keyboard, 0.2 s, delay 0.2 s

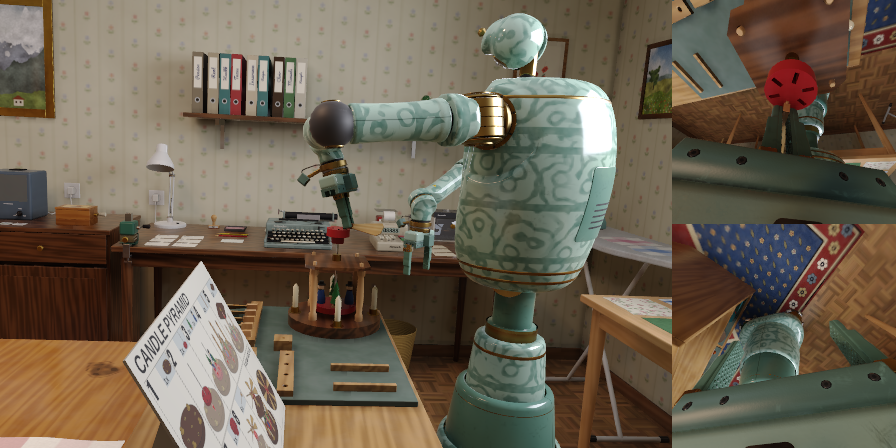R 277 397 1726, -1 100 0, 62 1 78, 110. L 40 207 1359, 30 94 -15, 44 0 90, 7. Base. Camera 483, 1 15 99, 100 -5 0

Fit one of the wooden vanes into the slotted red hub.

L> z15
